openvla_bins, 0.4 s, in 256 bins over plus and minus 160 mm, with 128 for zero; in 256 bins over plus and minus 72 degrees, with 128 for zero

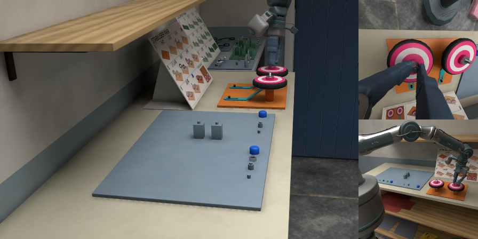R 363 -225 1786, -9 99 14, -52 7 -85, 15. Base. Camera 536, -5 -94 -34

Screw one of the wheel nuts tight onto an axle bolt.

126 127 133 132 213 159 0 128 128 128
